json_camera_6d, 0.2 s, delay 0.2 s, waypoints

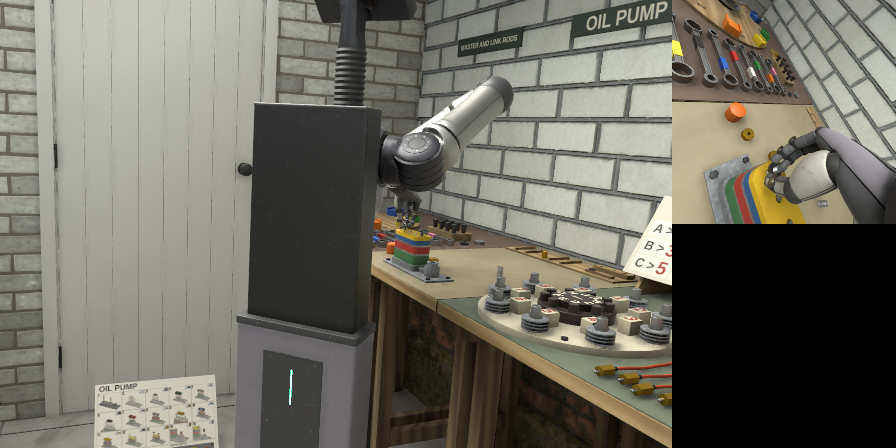R 188 -1 1573, -4 98 17, 70 -10 71, 12, tips 13 26 104, 20 51 105, 6 51 105, -8 36 47. Base. Camera 1203, 6 -99 -16
{"arm": {"position": [0.188, -0.001, 1.573], "rotation": [-0.717, -0.148, 0.681, 0.696, -0.099, 0.711], "gripper": 0.012, "thumb": [0.013, 0.026, 0.104], "index": [0.020, 0.051, 0.105], "middle": [0.006, 0.051, 0.105], "ring": [-0.008, 0.036, 0.047]}, "base": [0.000, 0.000, 0.000]}

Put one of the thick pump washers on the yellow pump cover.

{"arm": {"position": [0.188, 0.005, 1.574], "rotation": [-0.717, -0.147, 0.681, 0.696, -0.100, 0.711], "gripper": 0.000, "thumb": [0.015, 0.038, 0.100], "index": [0.018, 0.043, 0.103], "middle": [0.005, 0.046, 0.103], "ring": [-0.008, 0.036, 0.047]}, "base": [0.000, 0.000, 0.000]}
